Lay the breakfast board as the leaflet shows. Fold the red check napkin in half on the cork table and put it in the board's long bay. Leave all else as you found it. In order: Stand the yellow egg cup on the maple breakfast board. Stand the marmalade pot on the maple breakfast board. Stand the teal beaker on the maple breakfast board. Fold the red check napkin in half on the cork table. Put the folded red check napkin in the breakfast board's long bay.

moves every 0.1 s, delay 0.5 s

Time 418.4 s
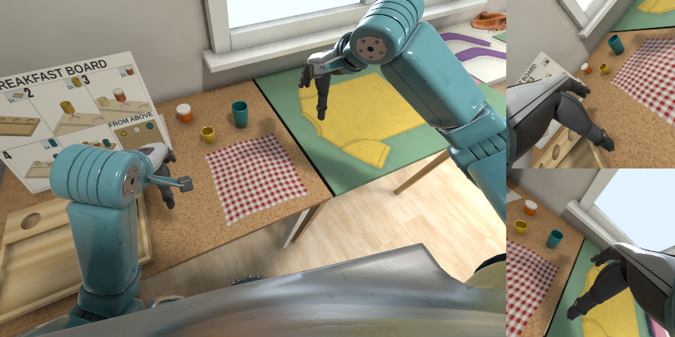C557 R530581354500600500479500598096t515488623i521606624m504606625e593567302 L448600309500600500521500402096t515512623i521394624m504394625e433607243 E488557

hold
B501495495
B503484482
B506469467
B509457453
B510449445
B509447443
B508450446
B508458455
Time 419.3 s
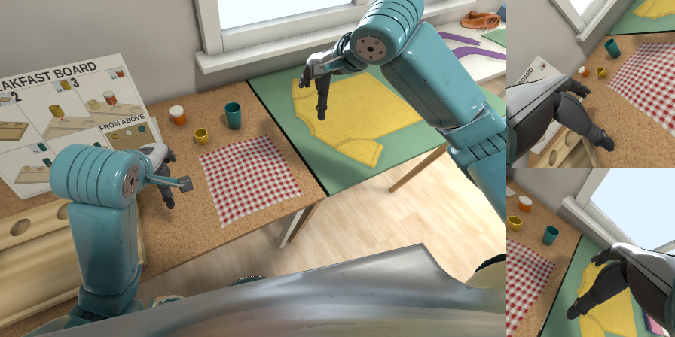C557 R530581354501600500479500598096t515488623i521606624m504606625e592567303 L449600309500600500521500402096t515512623i521394624m504394625e432607242 E488557

B506471468
B503487484
hold
hold
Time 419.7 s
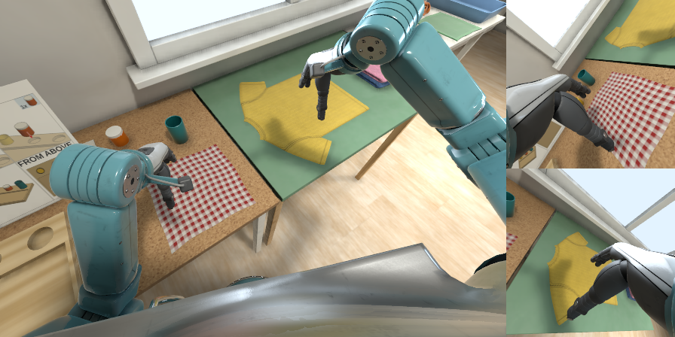C557 R530581354500600500479500598096t515488623i521606624m504606625e589567302 L448600309500600500521500402096t515512623i521394624m504394625e429607240 E488557

hold
hold
hold
hold
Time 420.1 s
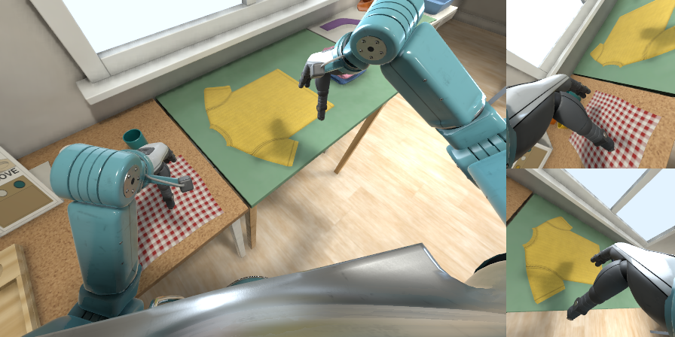C557 R530581354500600500479500598096t515488623i521606624m504606625e592567301 L448600309500600500521500402096t515512623i521394624m504394625e432607243 E488557

hold
hold
E504500
E523500
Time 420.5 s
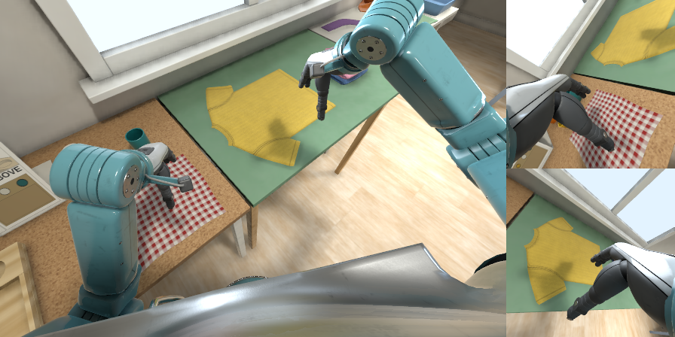C557 R530581354500600500479500598096t515488623i521606624m504606625e593567301 L448600309500600500521500402096t515512623i521394624m504394625e432607243 E488557

E554500
E586500
E608500
E614500
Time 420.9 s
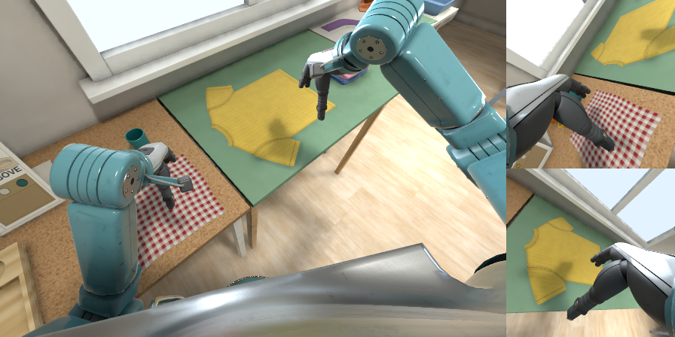C557 R530581354500600500479500598096t515488623i521606624m504606625e593567301 L448600309500600500521500402096t515512623i521394624m504394625e432607243 E488557

E601500
E572500
hold
hold
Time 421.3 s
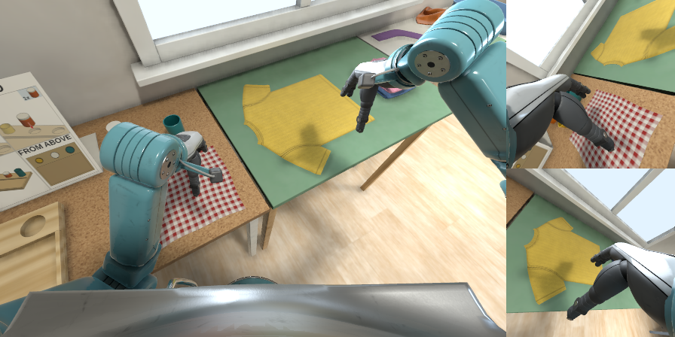C557 R559581342500600500504500600096t515488623i521606624m504606625e607567275 L468600318500600500496500400096t515512623i521394624m504394625e437607258 E502557

hold
hold
hold
hold
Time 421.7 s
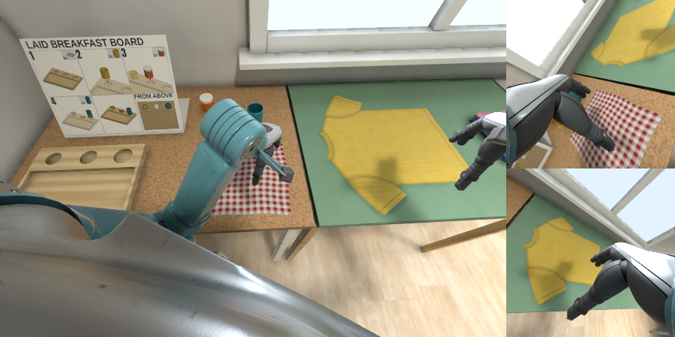C557 R597581307500600500544500590096t515488623i521606624m504606625e614567226 L504600322500600500456500410096t515512623i521394624m504394625e452607280 E526557

hold
L501500500
L504498501501501499500e500499505
L511495502502503499500e499496513
L517492502504505498500e499493521
L523489502505507498500e499490528
L526489503505508498500e499486536
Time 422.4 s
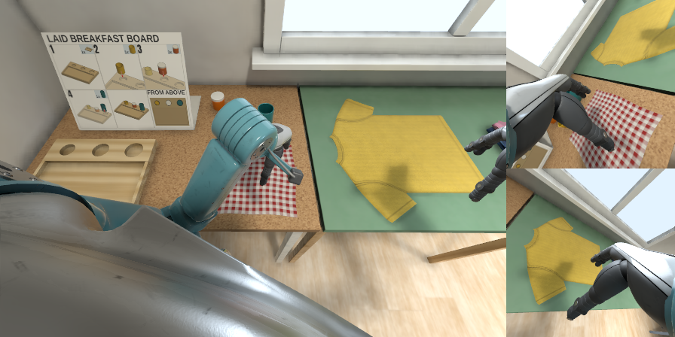C557 R599581303500600500547500588096t515488623i521606624m504606625e614567222 L507600321500600500453500412096t515512623i521394624m504394625e453607281 E528557

L527490504505508498500e497480542
L525494504504507500500e495475545
L521497506504506502500e494469547
L515501511503503503500e491464547
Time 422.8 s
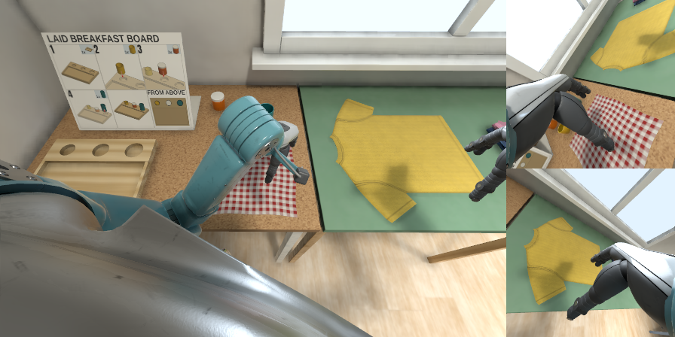C557 R599581303500600500547500588096t515488623i521606624m504606625e614567222 L512598322502600503450504414096t515512623i521394624m504394625e453605286 E528557

L507505517501499504500e488459545
L498507524500496505500e486455541
L489507530500492506500e484454536
L483506534499488506500e483454530
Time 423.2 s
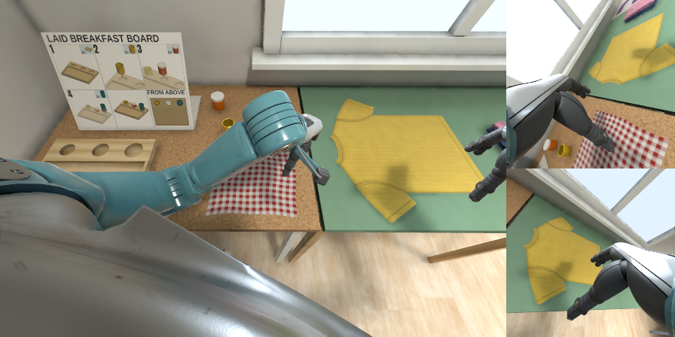C557 R599581303500600500547500588096t515488623i521606624m504606625e614567222 L523594324504599511440511420096t515512623i521394624m504394625e452597303 E528557

L478504537499486504500e482455524
L475501537499485503500e481459518
L474499534499484502500e483464513
L476497529499485501500e485470509
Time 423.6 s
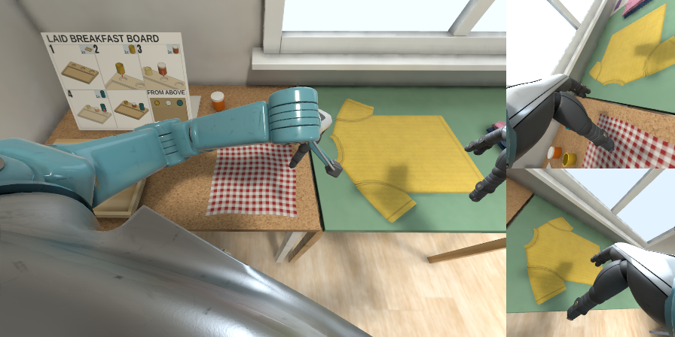C557 R599581303500600500547500588096t515488623i521606624m504606625e614567222 L526596331497599514440509421096t515512623i521394624m504394625e448580322 E528557

L480496523499488500500e487477506
L485497516500491500500e491484503
L492498509500495500500e495491501
L497499504
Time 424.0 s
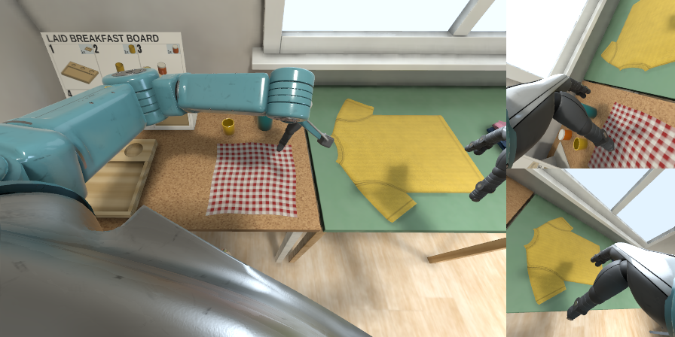C557 R599581303500600500547500588096t515488623i521606624m504606625e614567222 L517598346487599511456504410096t515512623i521394624m504394625e440561333 E528557

hold
hold
hold
L496503503500498500500t500497501i500503501m500503500
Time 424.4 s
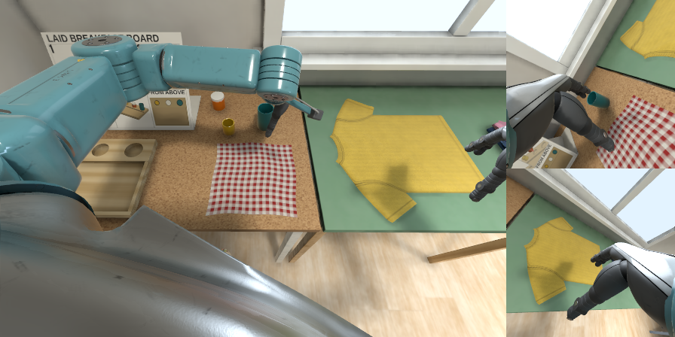C557 R599581303500600500547500588096t515488623i521606624m504606625e614567222 L509596355485599508472503404096t515512623i521394624m504394625e435551336 E528557

L490507507500495499500t500492501i500508501m500509500
L481513514499491498500t500488501i500511501m500512500
L474517519499487497500t500488500i500512500m500512500
L472519521499484496500t500489500i500511500m500512500
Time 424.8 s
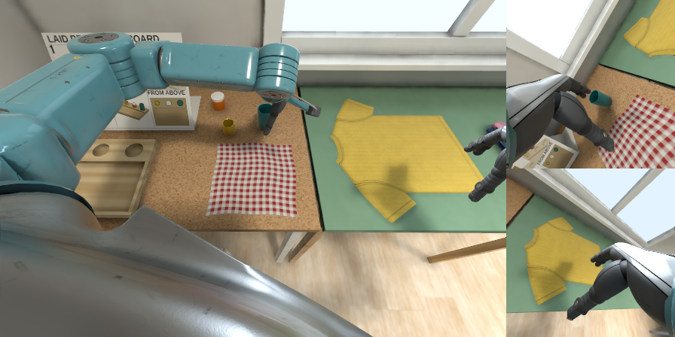C557 R599581303500600500547500588096t515488623i521606624m504606625e614567222 L507597357485599507475503403096t515512623i521394624m504394625e435550336 E528557

L473518521499482496500t500497500i500502500m500502500
L473518521499482496500t500487500i500508500m500505500
L474517520500482496500t500496500i500503500e489503497
L473517520501482496500t500491500i500505500
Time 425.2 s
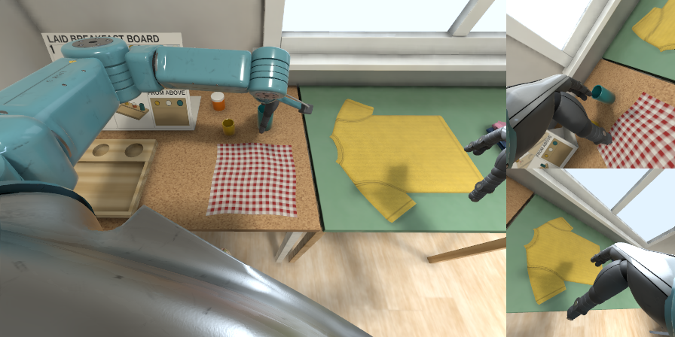C557 R599581303500600500547500588096t515488623i521606624m504606625e613567222 L501601361486599505485503401082t515502625i521405626m504404625e432552335 E528557

L473517520501482496500t500503500i500499500
L471519521500483496500
L472518521501485496500
L478514516501489497500
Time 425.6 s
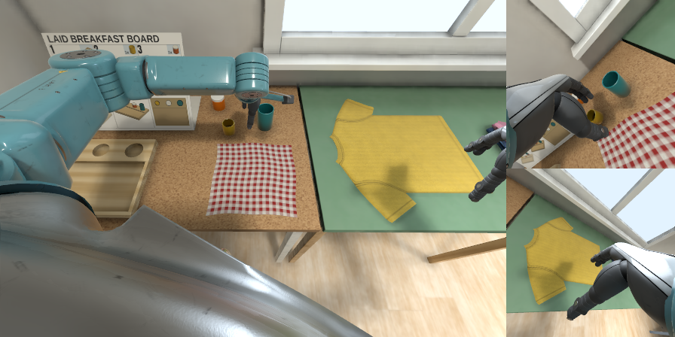C557 R599581303500600500547500588096t515488623i521606624m504606625e613567222 L490609370492600500511501401062t515490625i521415626m504412625e425555333 E528557

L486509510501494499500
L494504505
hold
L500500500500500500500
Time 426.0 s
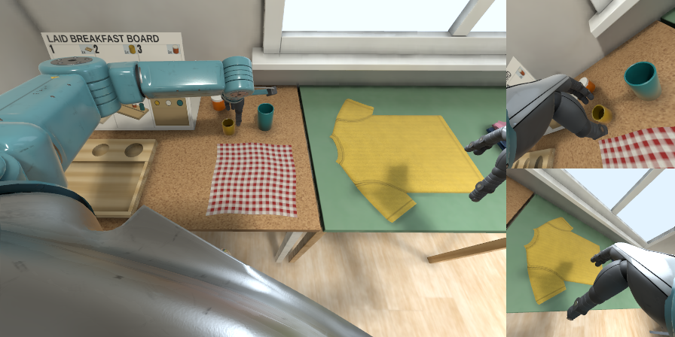C557 R599581303500600500547500588096t515488623i521606624m504606625e614567222 L480615377497600499533500406060t515490625i521415626m504414625e420557331 E528557

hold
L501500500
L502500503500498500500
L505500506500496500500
